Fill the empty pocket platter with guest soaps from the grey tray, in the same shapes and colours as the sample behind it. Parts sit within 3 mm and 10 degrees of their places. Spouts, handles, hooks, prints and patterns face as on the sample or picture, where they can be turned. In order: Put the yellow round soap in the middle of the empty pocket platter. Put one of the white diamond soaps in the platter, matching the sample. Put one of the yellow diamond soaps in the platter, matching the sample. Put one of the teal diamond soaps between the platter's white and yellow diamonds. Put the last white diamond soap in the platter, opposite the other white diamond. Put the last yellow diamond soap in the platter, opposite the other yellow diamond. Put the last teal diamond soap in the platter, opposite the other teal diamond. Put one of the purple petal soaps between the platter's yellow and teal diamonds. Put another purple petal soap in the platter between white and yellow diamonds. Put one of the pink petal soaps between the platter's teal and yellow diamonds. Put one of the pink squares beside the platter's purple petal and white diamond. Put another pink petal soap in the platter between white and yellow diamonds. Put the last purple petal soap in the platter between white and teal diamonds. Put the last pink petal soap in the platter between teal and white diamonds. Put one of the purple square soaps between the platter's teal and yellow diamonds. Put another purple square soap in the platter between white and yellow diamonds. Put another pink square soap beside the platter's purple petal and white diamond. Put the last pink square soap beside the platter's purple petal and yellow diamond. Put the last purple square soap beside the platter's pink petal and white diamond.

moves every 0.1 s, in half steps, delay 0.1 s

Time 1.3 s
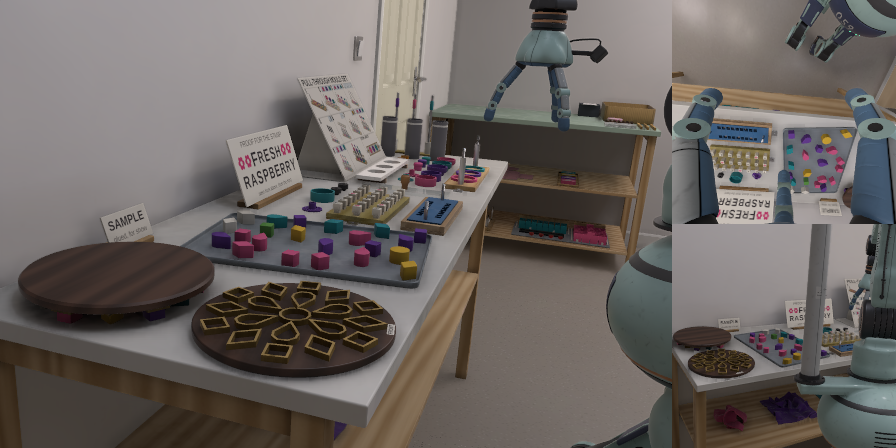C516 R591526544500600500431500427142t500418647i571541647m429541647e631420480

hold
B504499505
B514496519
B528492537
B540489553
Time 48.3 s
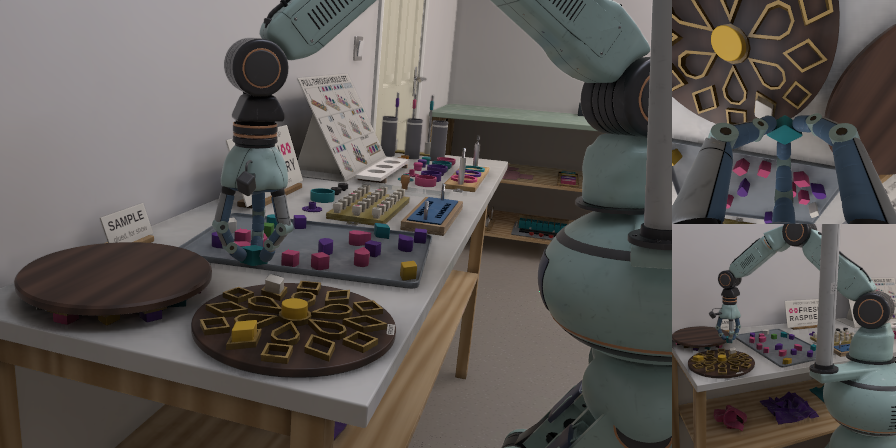C516 R474570466501600500414500551023t500481646i517510646m482510647e542459489

R478512433500512502500
R484514452498512500500
R490516469498510500500
R495510487
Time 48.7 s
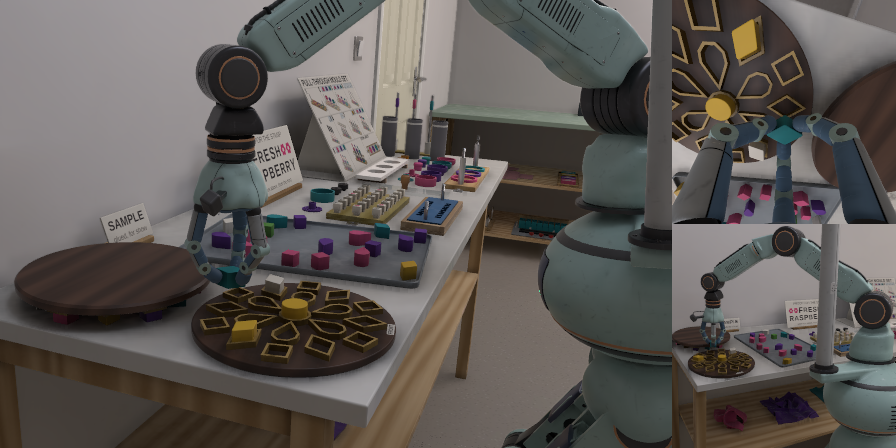C516 R470572450501600501419500559023t500481646i517510646m482510647e538467481

hold
hold
hold
hold
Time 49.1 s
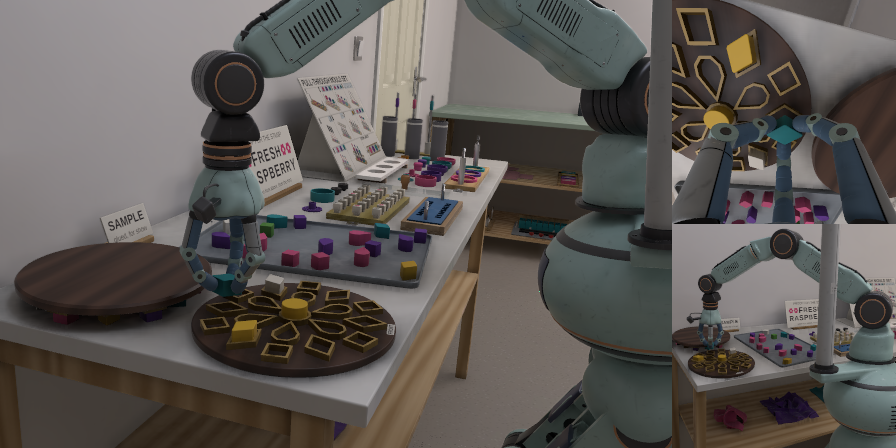C516 R469574449500600500421500561023t500481646i517510646m482510647e538469480

R500508500i495497498m508496496
R500516500
R500520500500498500500
R500520500
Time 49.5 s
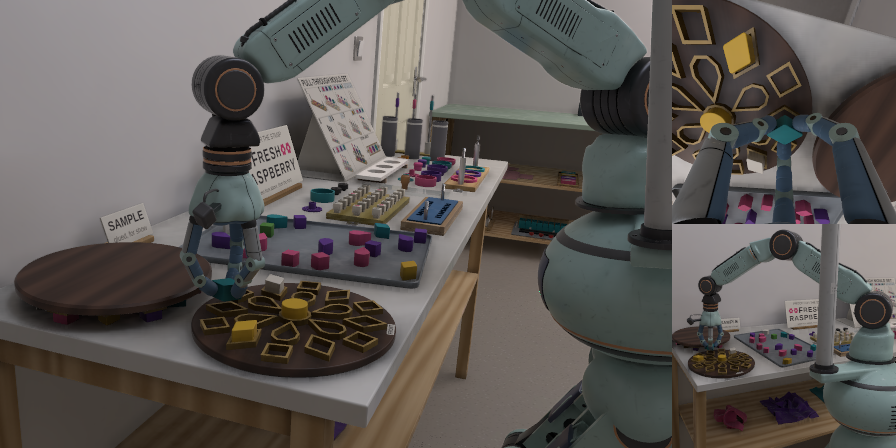C516 R469576449500600500420500561023t500481646i518510646m483510646e537470480

R500518500
R500512500
R500508500
Rt500504499i495498499m506496498
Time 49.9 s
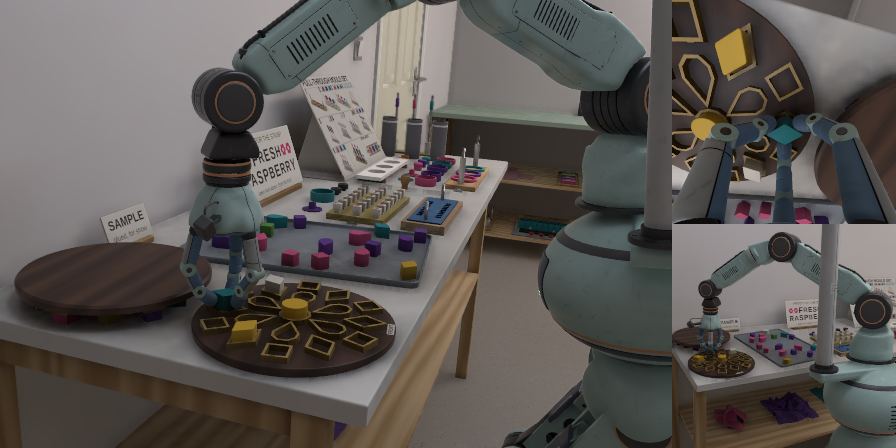C516 R469579449500600500420500560023t500481646i518510646m483510646e536472479

R500502500t500501499i498499499m502499499
Rt500499500i501500500m499501500
Rt500497500i503502500m497502500
Rt500497500
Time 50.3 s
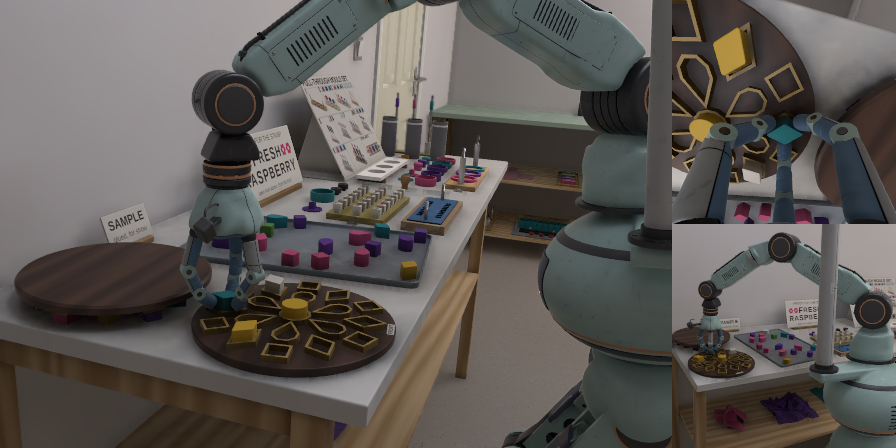C516 R469580449500600500420500560026t500480647i519510647m481511647e536472479

hold
Rt500498500
hold
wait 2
R500488500
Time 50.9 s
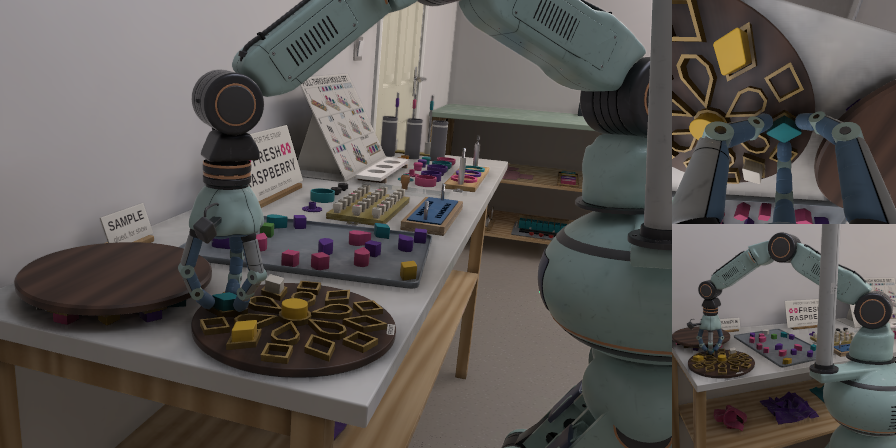C516 R469580449500600500420500560032t500476647i521512647m479512647e536472479

R500476502
R501466504500498500500
R498464509
R496466529500494500500
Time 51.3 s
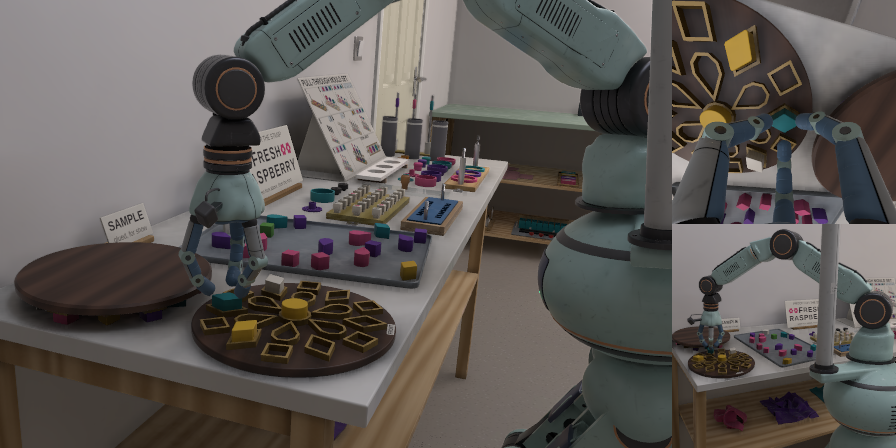C516 R469574449500600500419500559032t500476647i521512647m479512647e538469480

R492470553500490500500t500499500i501501500m499500500
R489478578500490500500
R486486595500490500500t500499500
R484492603500490500500
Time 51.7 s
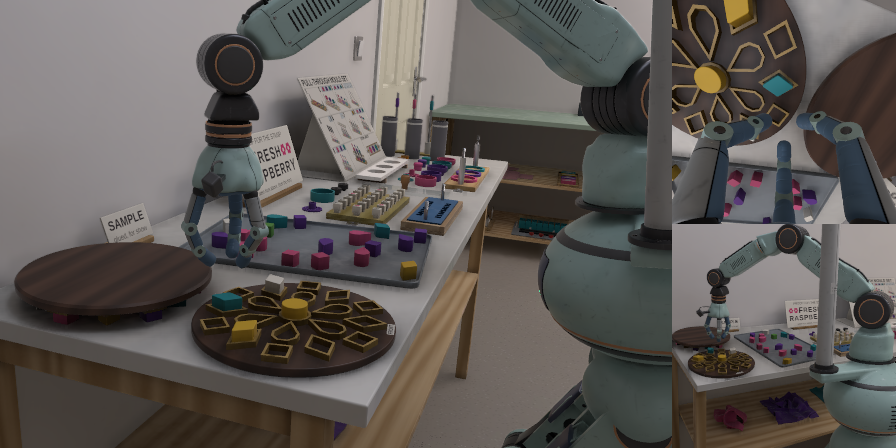C516 R467569462500600500416500554033t500476647i522513647m479512647e539464486

R483496609500490500500
R483498609500490500500
R485500609502490500500
R485500609502490500500
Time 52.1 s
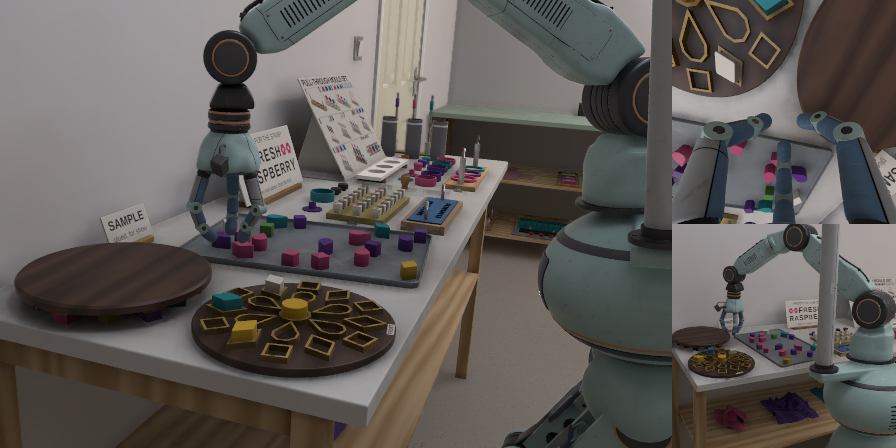C516 R463568486500600499412500547034t500475647i522513647m478512647e538463498

R483500607500490500500
R483500609500488500500
R483500611502488500500
R485502609502490500500
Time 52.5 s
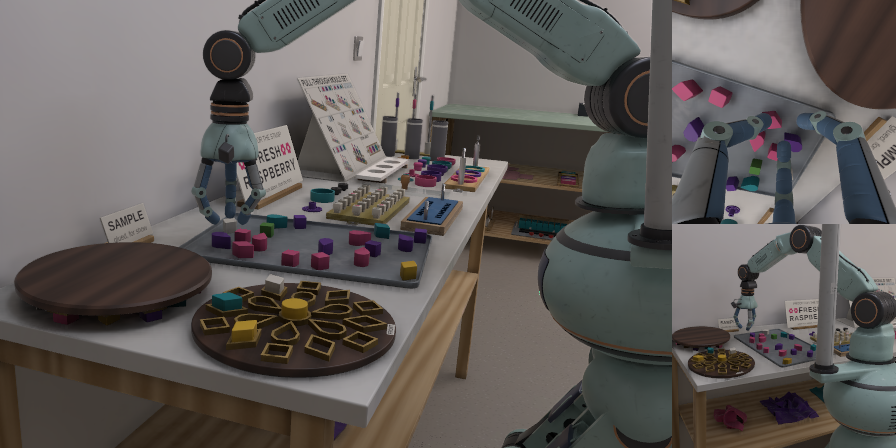C516 R460568507500600499409500541034t500475647i522513647m478512647e537464509

R485506607500490500500
R484508605500490500500
R483514601500490500500
R487518588502490502500
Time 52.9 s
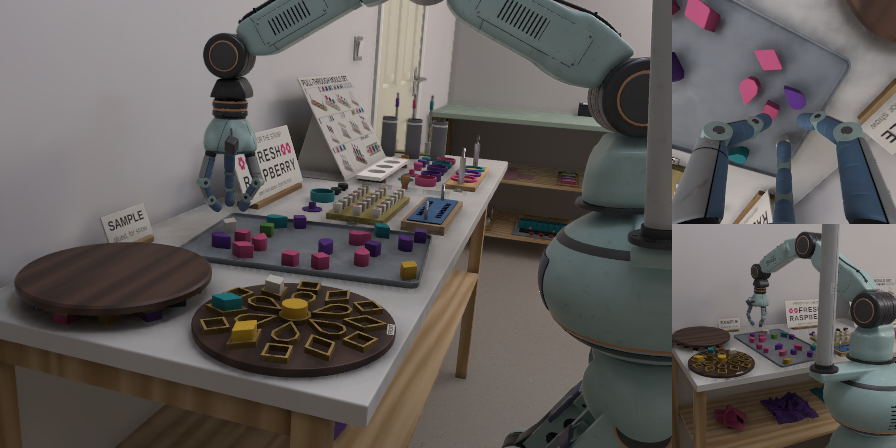C516 R457569530501600499406501533034t500475647i522513647m478512647e535470520

R490524571502490502500
R492528551500492500500
R494528532500492500500
R496518513
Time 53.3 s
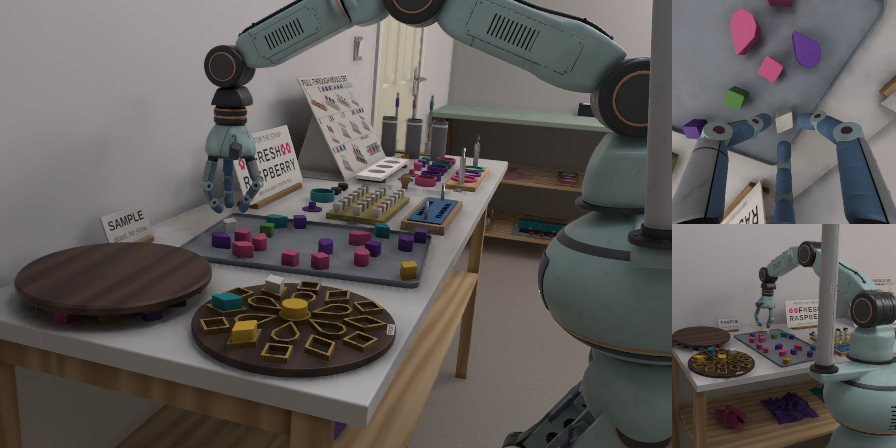C516 R454573546501600499404501527034t500475647i522513647m478512647e532479528

hold
hold
hold
R500512500
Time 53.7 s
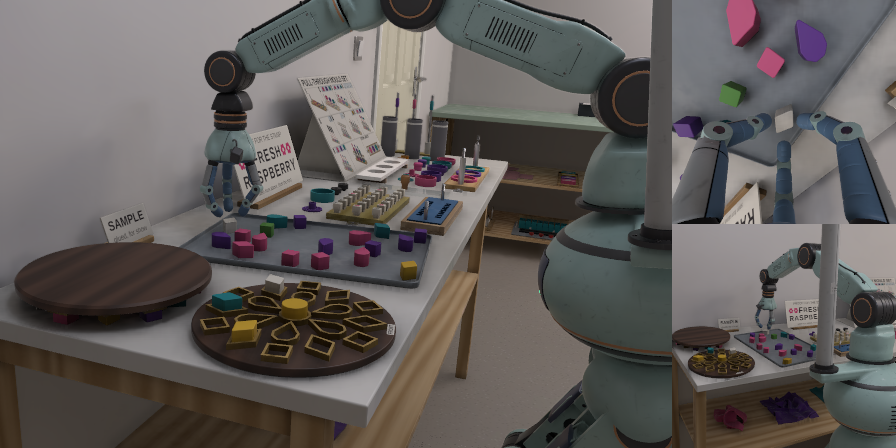C516 R454576547500600500403500524034t500475647i522513647m478512647e532481529

R500522500500502500500
R500528500
R500526500
R500518500
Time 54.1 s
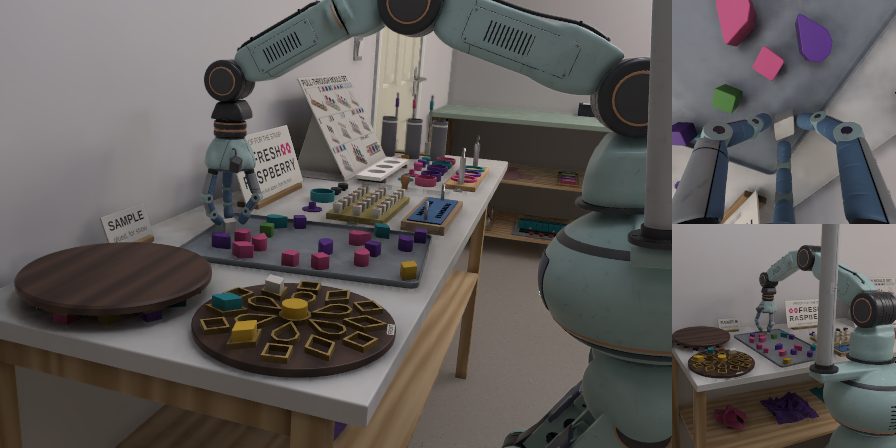C516 R454580547500600500403500525034t500475647i522513647m478512647e531483529

R500510500
hold
hold
Rt500505500i496497500m505497500
hold
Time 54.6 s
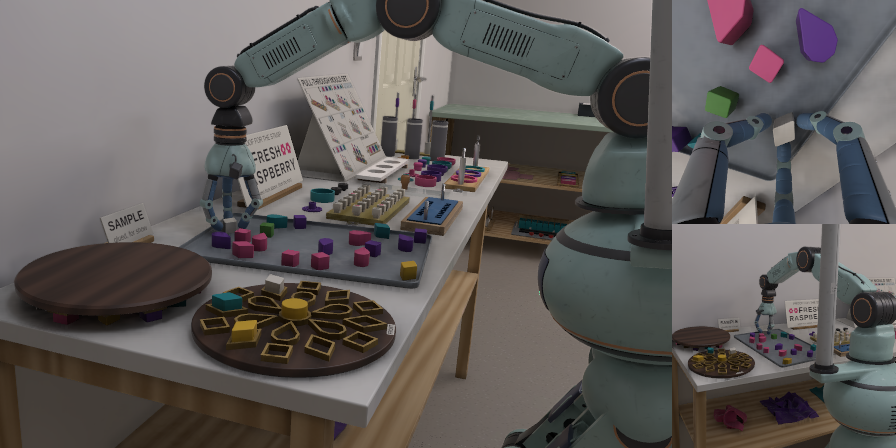C516 R454582547500600500403500525034t500475647i522513647m478512647e531484529

Rt500505500i495497500
Rt500505500i495497500m505497500
Rt500503498i497498498m504498498
Rt500506497i493496496m508495496
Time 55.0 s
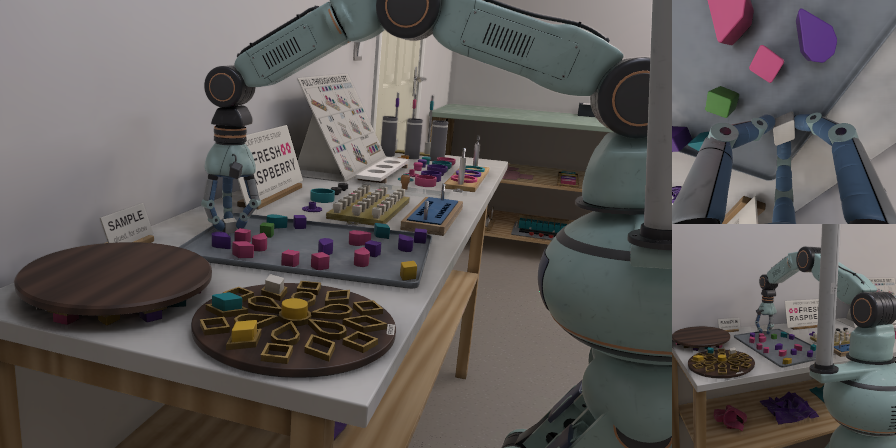C516 R454582547500600500403500525025t500480647i518511648m482510648e531484529

hold
hold
R500488500m506496497
R500474500
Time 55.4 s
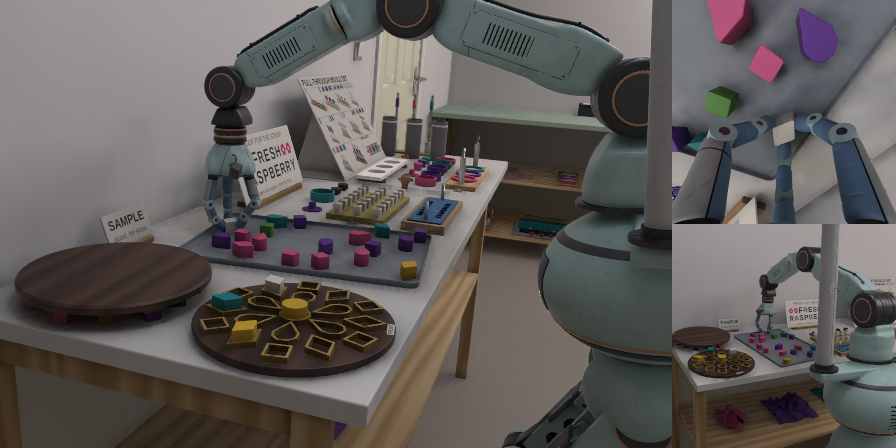C516 R454582547500600500403500525024t500480647i518510646m483510647e531484529

R500462498500498500500
R502458491500496500500
R511462473500492500500
R519470451500488500500
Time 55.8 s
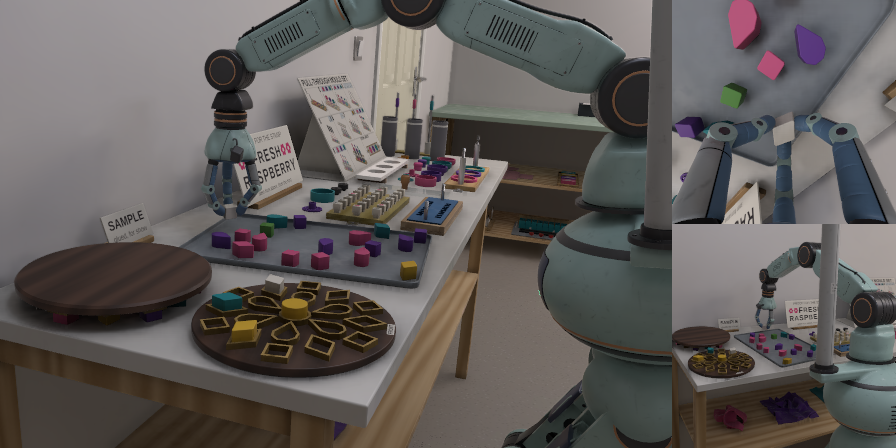C516 R454574546500600500403500523024t500480647i518510646m483510647e532480528

R526476427500488500500
R532484414500488500500
R536490403500486498500
R537494401500486498500
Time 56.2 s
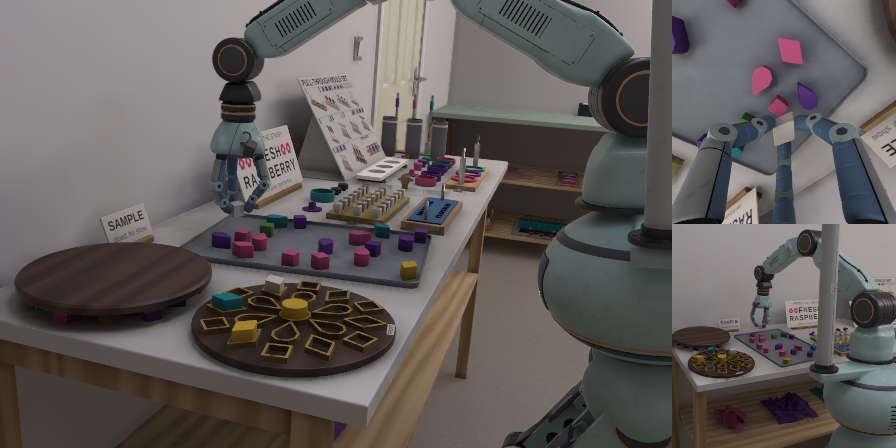C516 R460570530500600500401499514024t500480647i518510646m483510647e536468521

R537496399500486500500
R537498401500488500500
R537500401498488498500
R537500401498486498500
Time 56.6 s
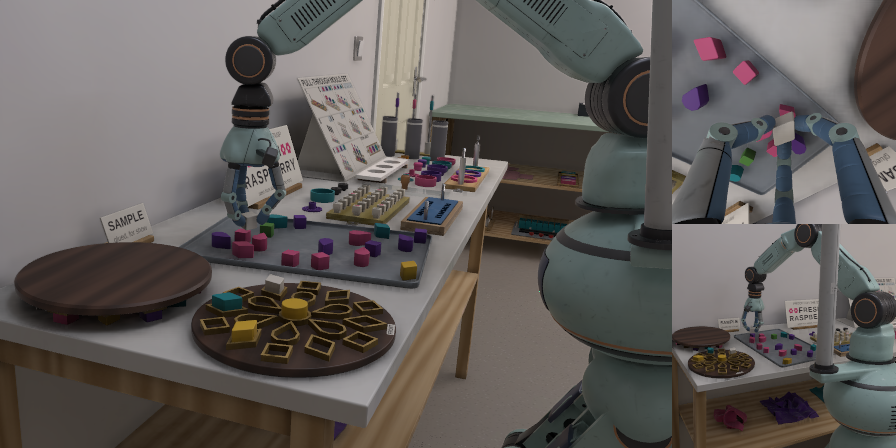C516 R469569508500600501400500504024t500480647i518510646m483510647e540459511

R537500399500486500500
R537500401500488500500
R537498401498488498500
R537500401498486498500i495495498m506495497
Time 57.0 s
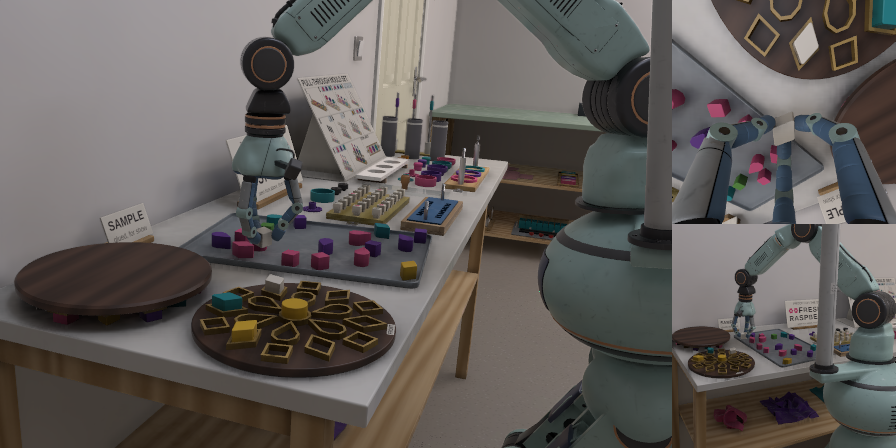C516 R477569487500600500400500494024t500480647i518510646m483510647e544454501

R537500399500486500500
R537500399500486500500
R537500401500488498500
R537500401498488498500
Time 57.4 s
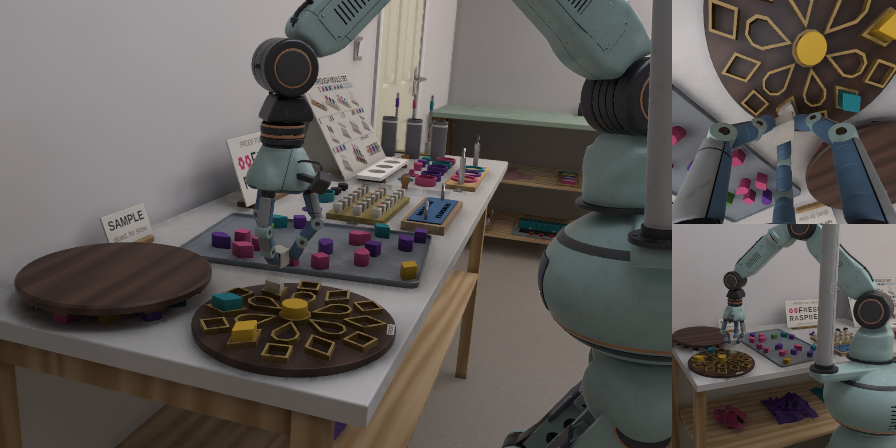C516 R485569465500600501401500484024t500480647i518510647m483510647e547452491

R537500401498486500500
R536502403500486500500
R536504403500486500500
R533508410498488498500
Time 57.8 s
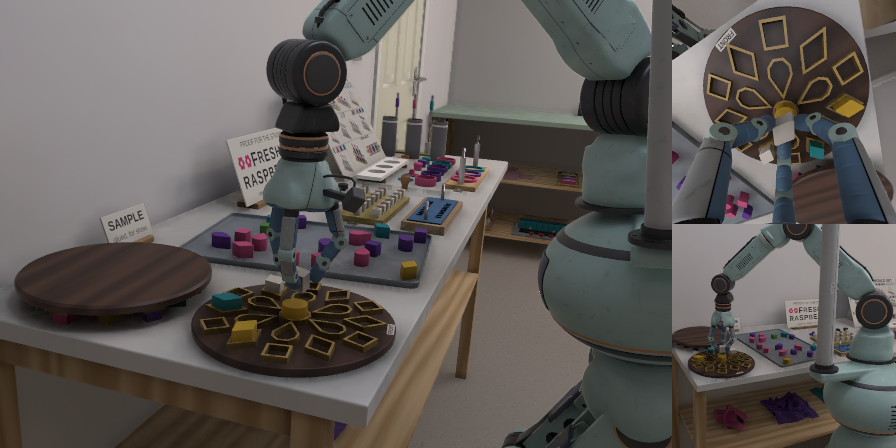C516 R493570443500600501403500474024t500480647i518510647m483510647e550452480

R529510421498488498500
R524512434500488500500
R517514454500488500500
R511514471498490500500
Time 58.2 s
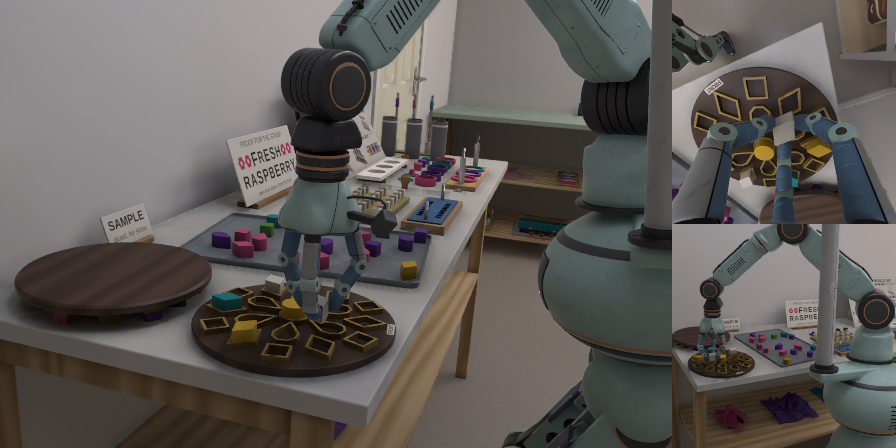C516 R499572427500600501406500465024t500480647i518510647m483510647e552455471

R504510489498494500500
R502504498
hold
hold
R500508500i494496497m505494497
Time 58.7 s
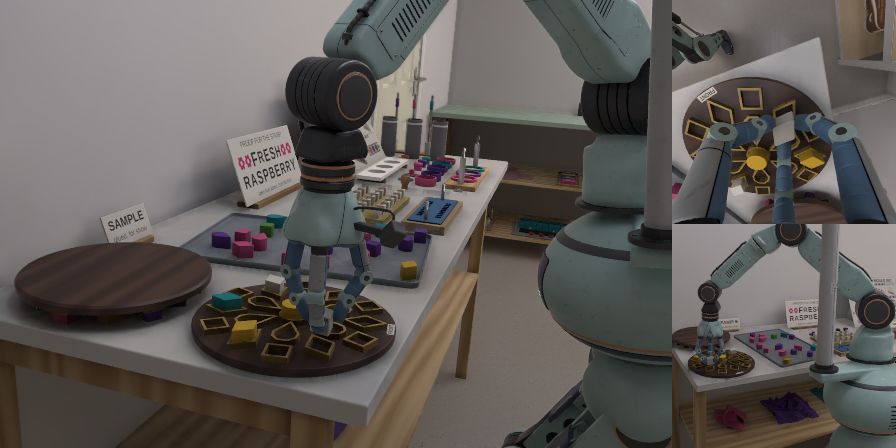C516 R500574425500600500408500462024t500480647i518510647m483510647e552457468

R498516500
R498520500500502500500
R500520500
R500518500
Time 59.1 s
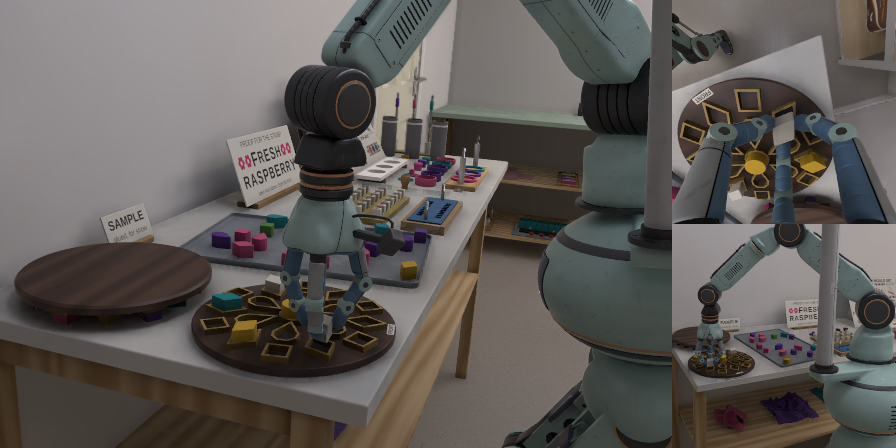C516 R500576425500600500407500462024t500480647i518510646m483509647e551458468

R500514500
R500508500
R500504500t500504498i496497498m504497498
R500502500t500502499i499499499m502499499
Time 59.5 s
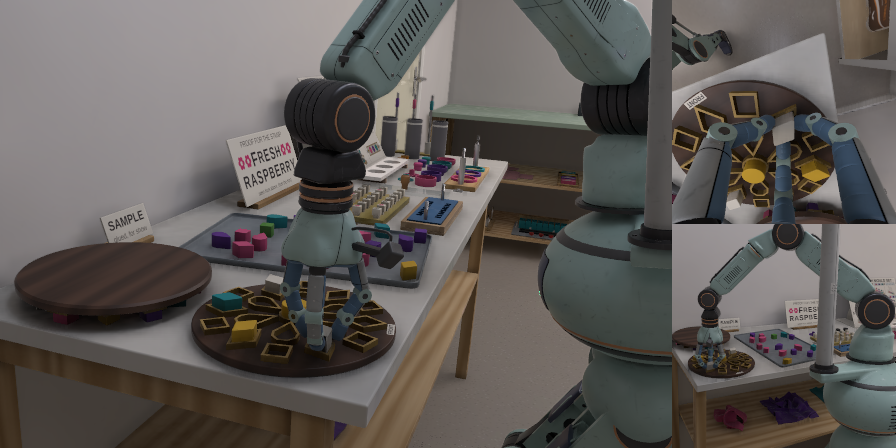C516 R500579425500600500407500463024t500480647i518510646m483509647e550460467

Rt500499500i501501500m499501500
Rt500497500i503502500m497501500
Rt500497500m497501500
hold
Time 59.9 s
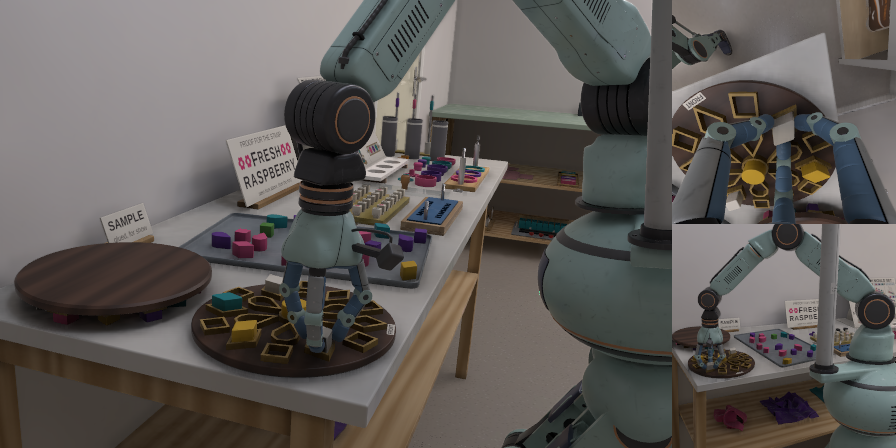C516 R500580425500600500407500463026t500478647i519511646m482510647e550460467

Rm498501500
Rm499501500
hold
Rm500501500
hold
R500498500
R500488500
R500476500
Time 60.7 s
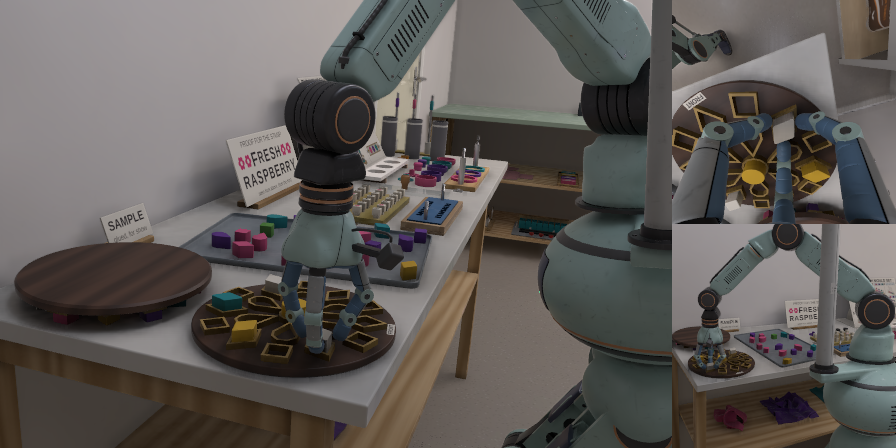C516 R500580425500600500407500463032t500476647i521512646m479512647e550460467

R500466502
R504464507500498500500
R513466524
R521472545500496500500t500499500i501501500m499501500
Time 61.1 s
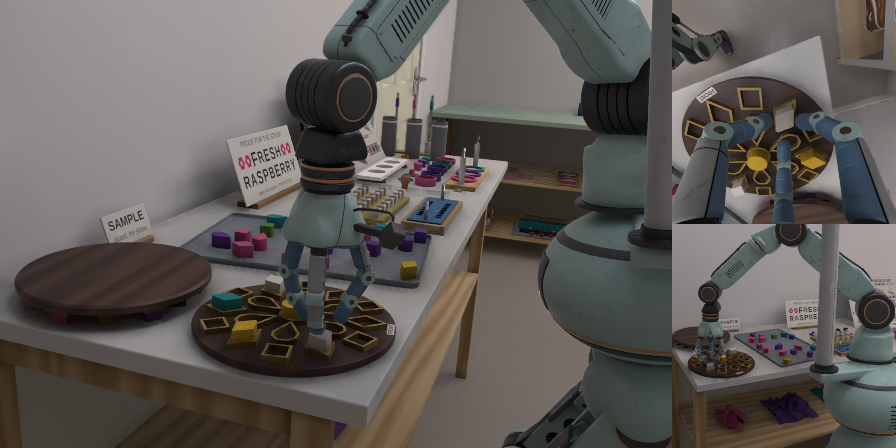C516 R500573425500600500407500462032t500476647i521512646m479512647e552456469

R529478566500494500500
R536486578
R542490588502496498500
R545494591502496498500
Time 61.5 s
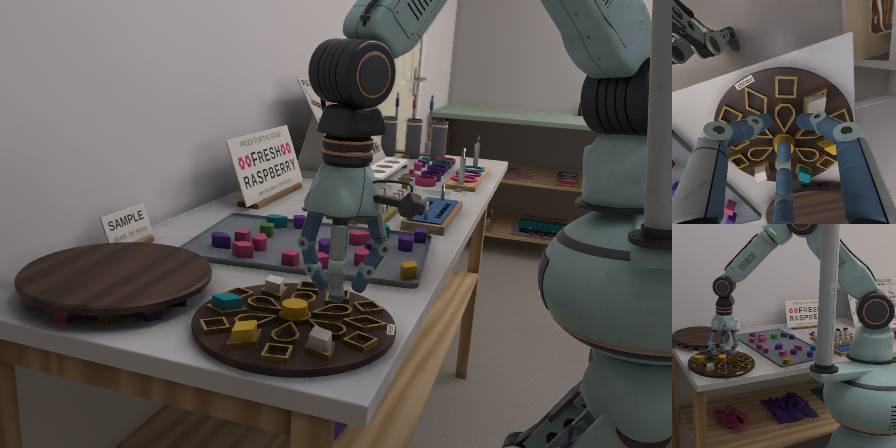C516 R506568438499600500409499459034t500475647i521513646m478513647e557447477

R545498591500496500500
R545498591500494500500
R542498589
R542500589502496500500
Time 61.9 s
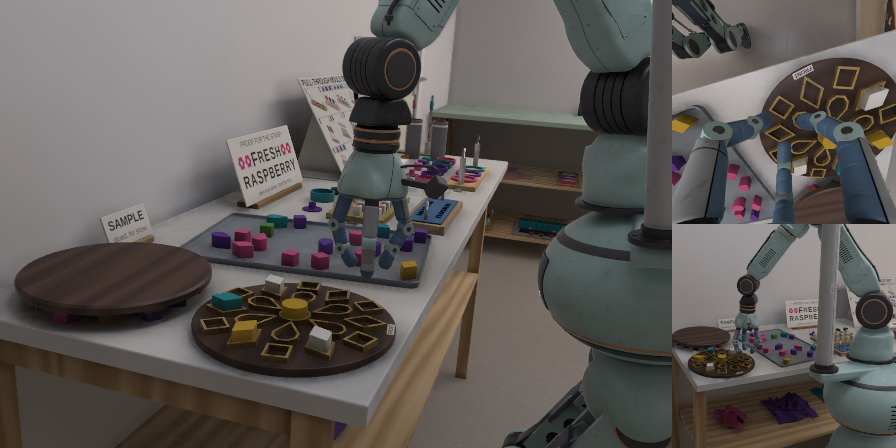C516 R516568458500600499410499456034t500475647i522513646m478513647e563438489

R542502589502496500500
R543504591502496500500
R542508588502496498500
R541512582502494498500
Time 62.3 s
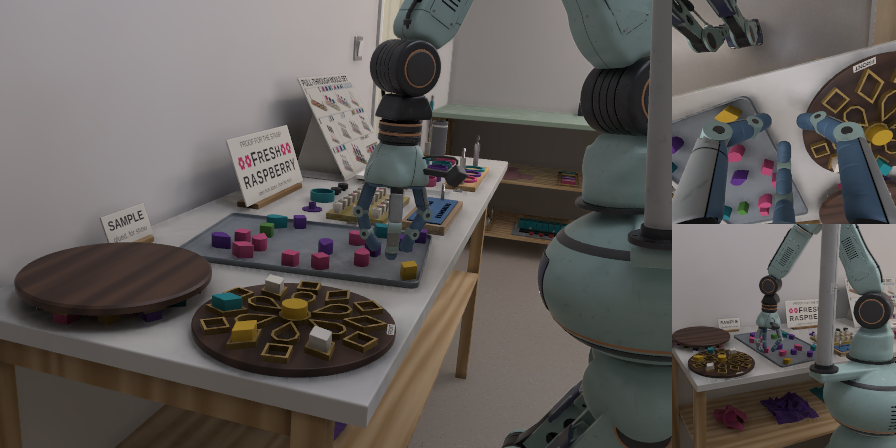C516 R525568478499600500412499453034t500475647i522513646m478513647e568433498

R534518571
R528524560500496500500
R518528541500496500500
R511528524
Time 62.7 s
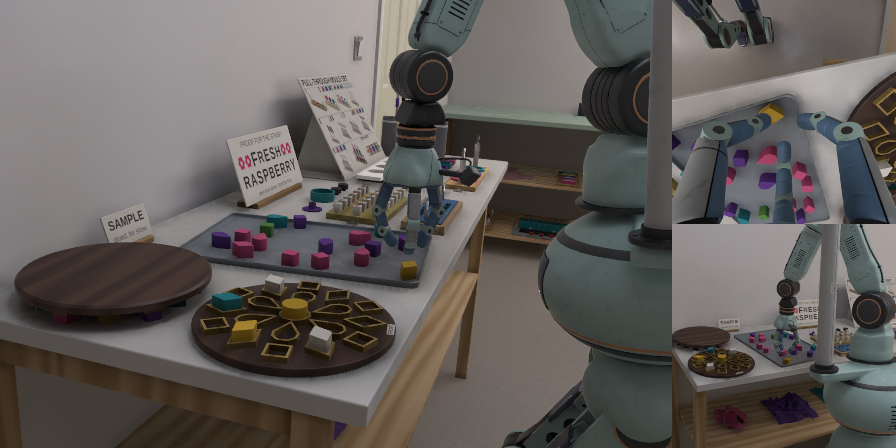C516 R533572494500600499413500450034t500475647i522513646m478513647e570432505

R506518511502498500500
hold
hold
hold
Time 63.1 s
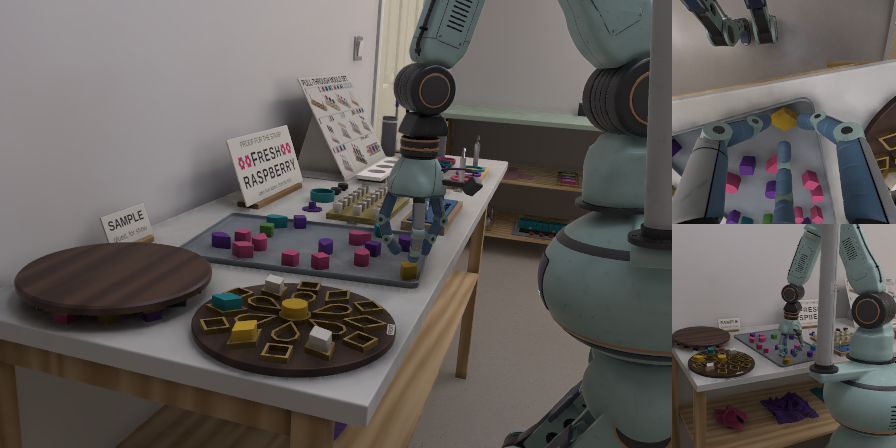C516 R534576497500600500414500449034t500475647i522513646m478513647e567434506

R496508499
R494516499
R496522499500498500500
R500524500
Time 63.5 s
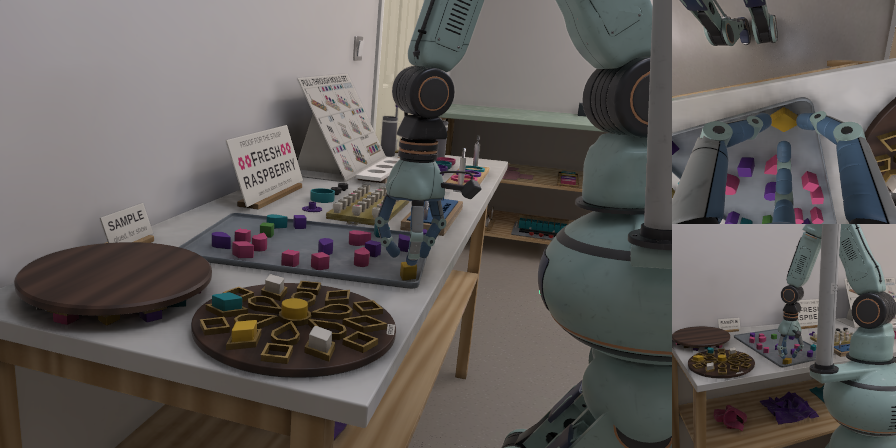C516 R533578497500600500414500449034t500475647i522513646m478513647e565435506

R502518500
R500510500
R500506500
R500502500
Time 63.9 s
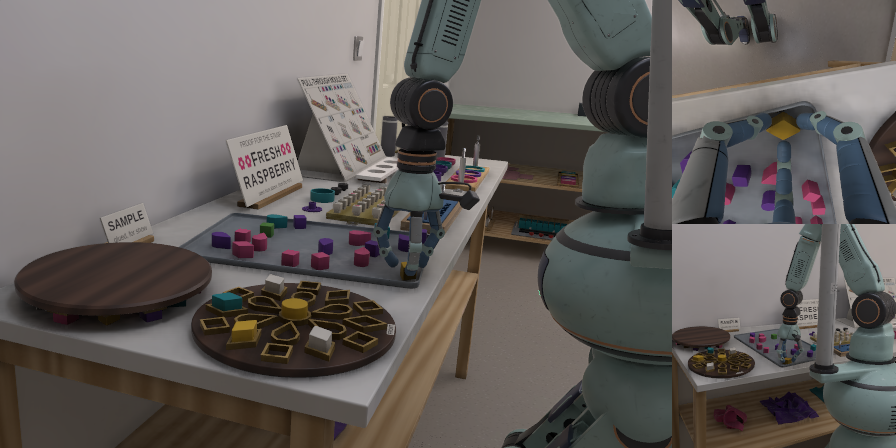C516 R533582497500600500415500448034t500475647i522513646m478513647e561438506

hold
Rt500505500i496497500m505497500
hold
Rt500505500m505497500
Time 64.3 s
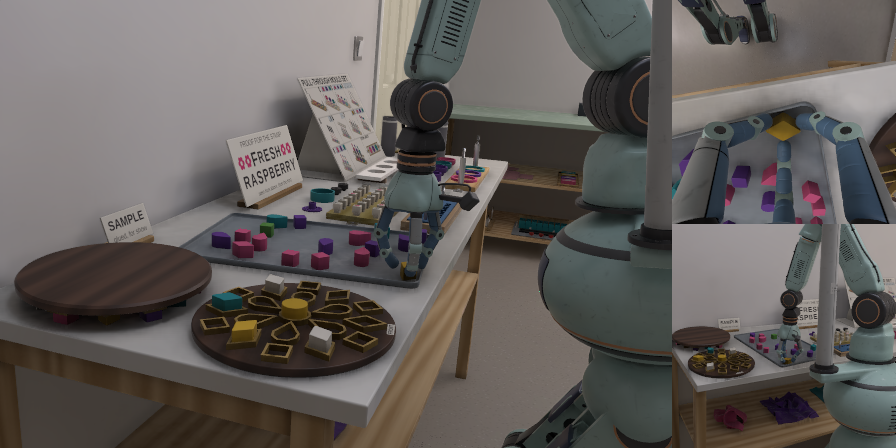C516 R533582497500600500415500448030t500477647i520512647m480512647e561438506

Rt500505500i496498500m505497500
Rt500502499i498499499m503498499
Rt500505497i493497497m507496496
Rt500505497i493496496m508495495
hold
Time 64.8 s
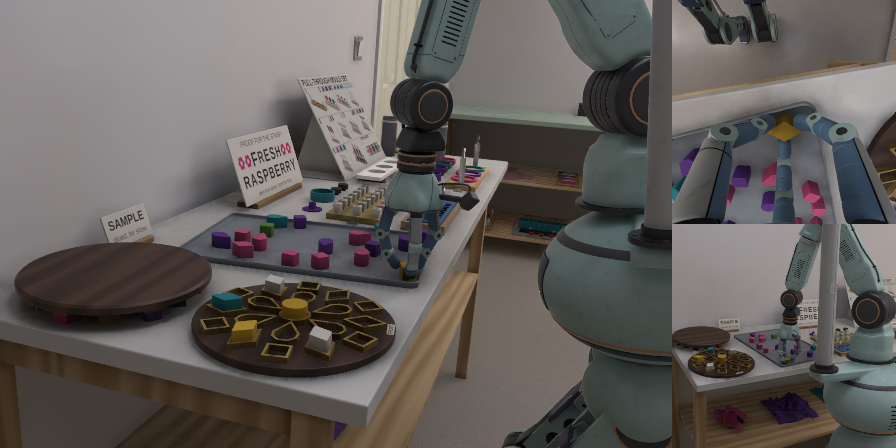C516 R533582497500600500415500448025t500480647i518510647m482510648e561438506

hold
R500486500m507496497
R500472500i494498498
R500462498500502500500
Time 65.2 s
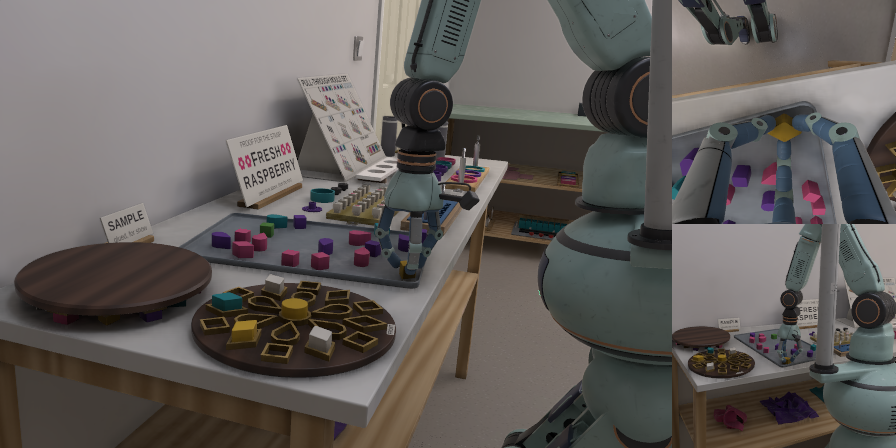C516 R533581497500600500415500448023t500480646i518509646m483510646e562437506

R495458493
R482462481500504500500
R471470467500506500500
R456478452500506500500
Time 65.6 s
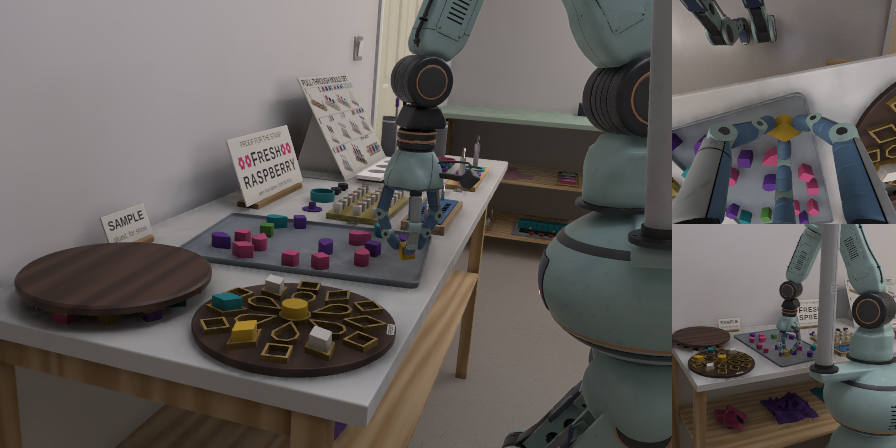C516 R532573496500600500414500449024t500480646i518510646m483510646e569432505

R447484439500506500500
R442492432500506500500
R441500430500508500500
R442504432498508500500
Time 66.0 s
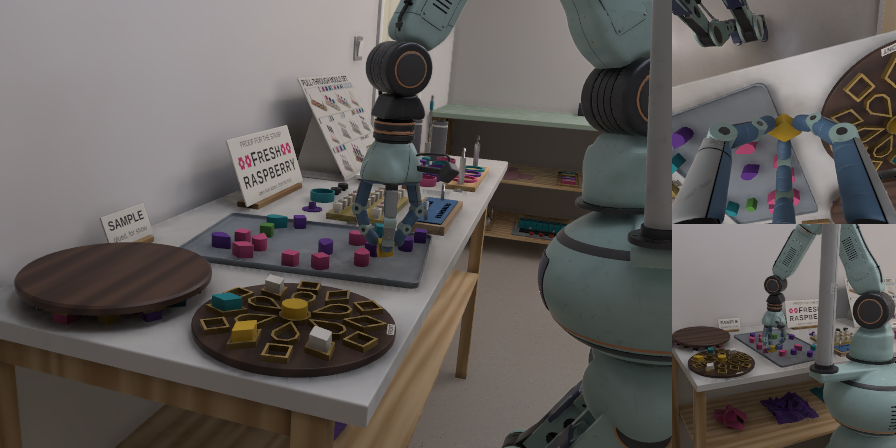C516 R521569483500600501411501454024t500480646i518510646m483510646e566434500

R444506436498506500500
R453510446500506500500
R461514457500506502500
R471516469498506502500
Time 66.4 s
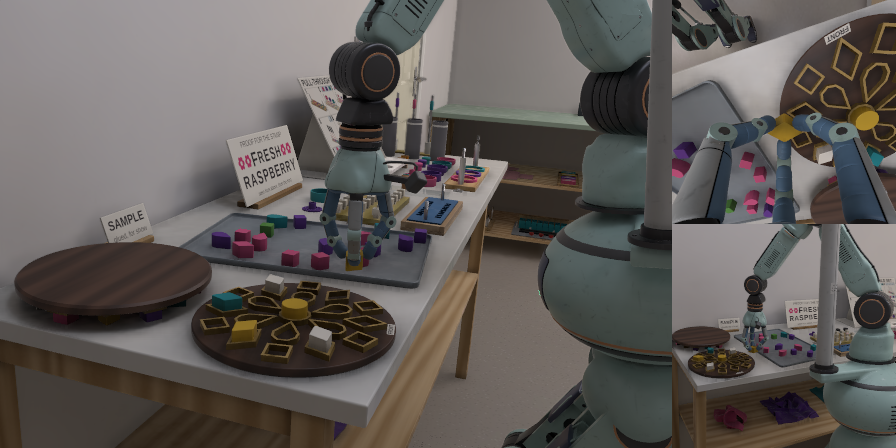C516 R510570469501600501409501459024t500481646i518510646m483510646e559440493

R484514481
R492510491500502500500
R497502496
hold
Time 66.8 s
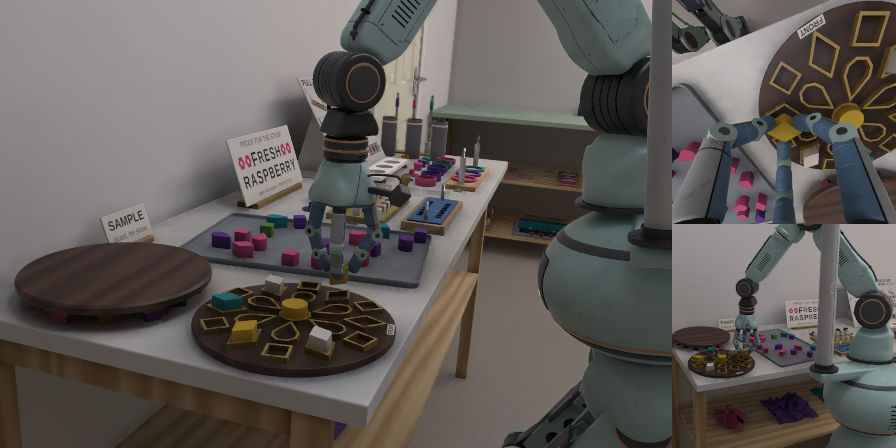C516 R505573464500600500408500462024t500481646i518510646m483510646e555444490

hold
R500508502498502500500
R500516502498504500500
R502522502
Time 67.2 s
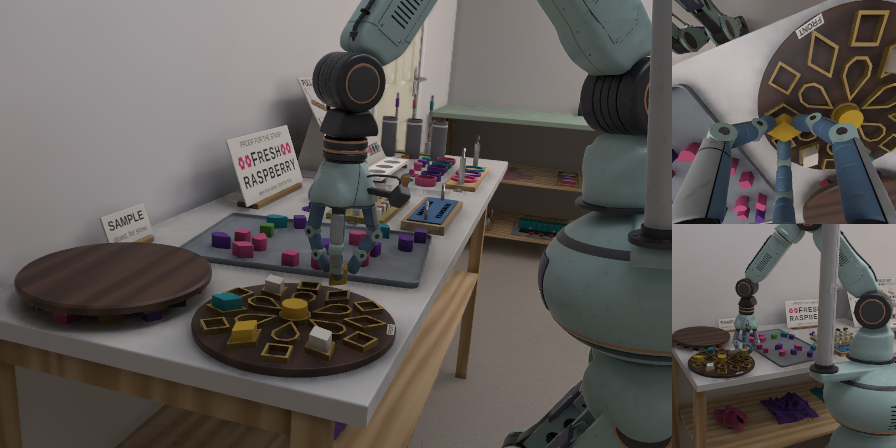C516 R505573464500600500408500462024t500481646i518510646m483510646e555444490

R502522500
R500518500
R500514500
R500512500
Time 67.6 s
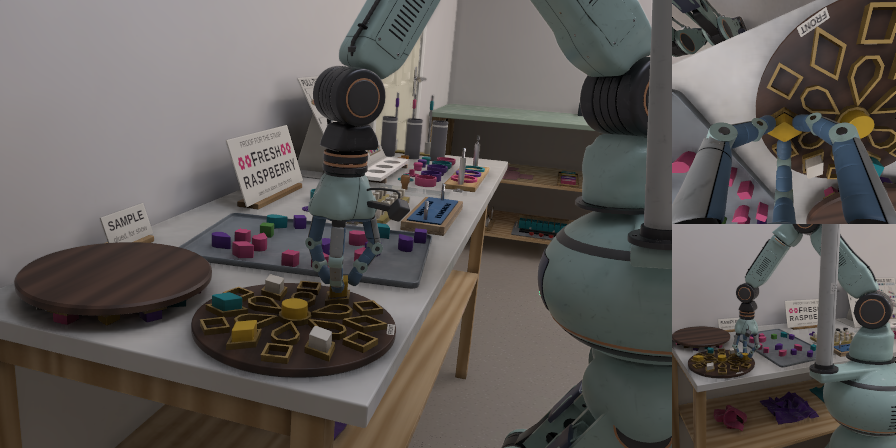C516 R506578464500600500407500463024t500481646i518510646m483510646e553447489

R500510500t500504499i495498498m505497498
Rt500501499i498499499m502499499
Rt500499500i501501500m499501500
Rt500497500i503502500m497502500
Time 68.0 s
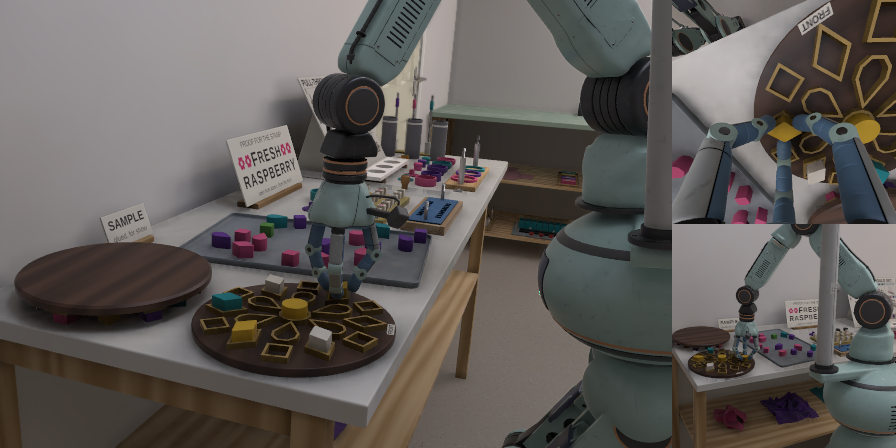C516 R506580464500600500407500463024t500480646i518510646m483510647e552448488

Rm498501500
hold
Rt500499500
Rt500499500m499500500
Rt500499500
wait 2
R500488500
